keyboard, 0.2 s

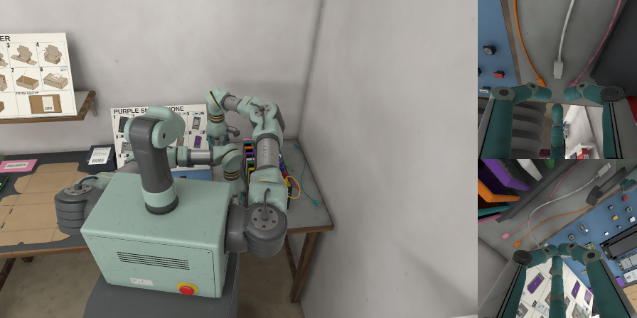R -74 818 1001, 0 100 0, -86 0 -50, 5, tips 0 -9 147, 10 4 146, -10 6 147. L -4 957 798, 6 97 -23, 71 12 69, 21, tips 0 18 132, 16 -9 132, -16 -9 131. Base. Camera 1002, 1 66 75, 100 -2 0

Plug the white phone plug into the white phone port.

R> x4 L> d1 r4 s2 z2
